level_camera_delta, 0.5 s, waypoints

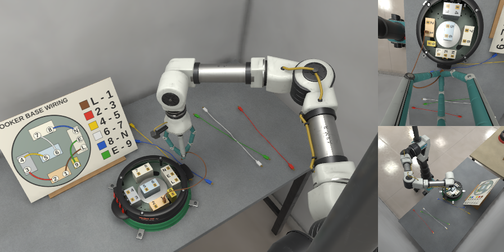R -7 949 677, 9 100 0, -16 1 99, 2, tips 0 -8 200, 5 3 198, -7 5 200. Base. Camera 1127, 1 77 64, 100 -1 0

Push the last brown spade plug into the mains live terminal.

R478507463505428480498t500502499i500500500m502498499 B500500500
